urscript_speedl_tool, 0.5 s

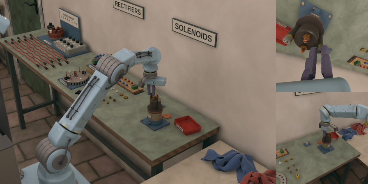R 51 915 1662, 0 100 -1, -96 0 29, 11. Camera 1080, 0 48 88, 100 1 0

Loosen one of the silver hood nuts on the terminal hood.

speedl(in_tool([0.010, -0.004, 0.000, 0.00, 0.00, -1.97]), a=5)
rq_move(231)
